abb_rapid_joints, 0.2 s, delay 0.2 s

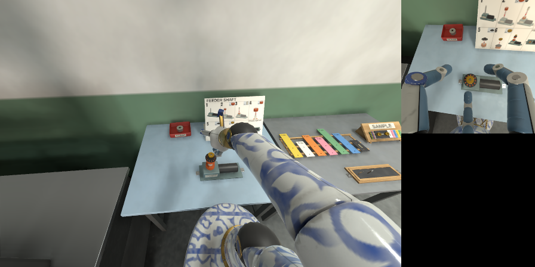R joints 0 -27 11 139 18 26 109, 410 99 316, 65 18 -74, -19 -90 -39, 69, tips 0 -43 146, 37 21 147, -37 21 147. Torso joints 538. Base. Camera 21 152 744, 70 1 -71, 1 -100 0
MoveAbsJ [-0.1,-26.9,11.2,139.4,17.7,25.9,108.8], vmax, fine, tool0;
g_MoveTo 69.1;
Set_thumb [0.0,-42.6,146.4];
Set_index [37.0,20.9,146.7];
Set_middle [-36.9,21.0,146.6];
Set_torso [537.5];
Set_base [0.0,0.0,0.0];

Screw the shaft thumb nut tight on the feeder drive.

MoveAbsJ [-4.6,-32.1,7.5,144.3,20.0,18.2,104.3], vmax, fine, tool0;
g_MoveTo 69.5;
Set_thumb [0.0,-42.7,146.4];
Set_index [37.3,21.2,146.8];
Set_middle [-37.4,20.8,146.4];
Set_base [-0.1,0.0,0.0];
